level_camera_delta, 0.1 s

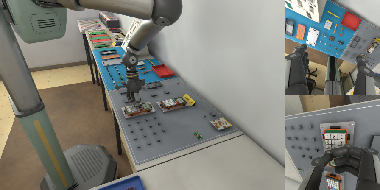R -27 519 666, 12 95 -29, -34 31 89, 0, tips 0 11 136, 23 11 108, 0 11 108, -23 11 108. L -63 127 1161, 0 100 0, 65 0 -76, 126, tips 0 76 145, 23 -74 147, 0 -74 147, -23 -74 147. Base. Camera 557, 0 56 83, 100 0 0

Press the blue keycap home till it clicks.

R503499493497501500516t500465518i500500500m500500500r500500500 L503500499500500500500 B500500500
